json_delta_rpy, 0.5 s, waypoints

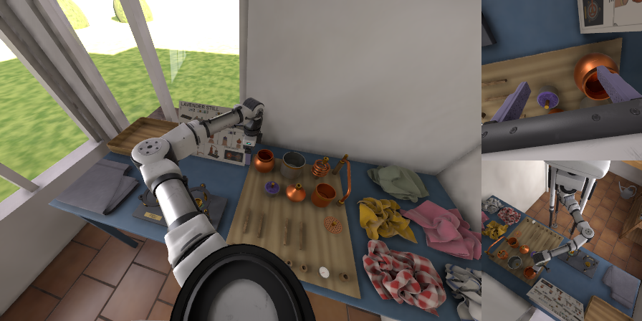R 782 -29 172, -1 0 -100, 98 -21 -1, 104. Base. Camera 249 2 700, 68 2 -74, 3 -100 0

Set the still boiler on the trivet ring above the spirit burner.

{"arm": {"position": {"x": 60.5, "y": -81.9, "z": -37.8}, "rotation": {"roll": 0.1, "pitch": -0.5, "yaw": -2.1}}, "base": {"forward": -0.2, "left": 0.2, "turn_left": 0.0}}
